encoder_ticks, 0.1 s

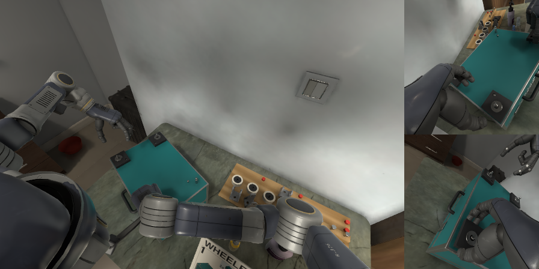R joints -27 52 -76 91 23 -76 48, 233 258 212, 1 0 -100, 48 88 0, 53, tips 16 9 125, 24 77 126, 6 77 126, -10 43 56, -22 41 51. L joints 76 81 -87 48 119 -97 -81, 406 496 273, -23 -13 -97, -51 86 0, 72, tips 15 -3 125, 24 -90 125, 7 -90 125, -10 -40 66, -22 -39 59. Torso joints 670. Base. Camera 108 33 780, 63 24 -74, 36 -93 0
1741,2636,1178,3079,2310,1182,2599,53,16,9,125,24,77,126,6,77,126,-10,43,56,-22,41,51,2915,2965,1059,2596,3398,944,1124,72,15,-3,125,24,-90,125,7,-90,125,-10,-40,66,-22,-39,59,670,0,0,2048

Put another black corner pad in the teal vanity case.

1743,2629,1173,3076,2303,1190,2600,39,17,33,122,24,66,124,6,64,122,-10,43,56,-22,41,51,2916,2965,1059,2598,3398,944,1125,72,15,-3,125,24,-90,125,7,-90,125,-10,-41,66,-21,-39,59,670,0,0,2048
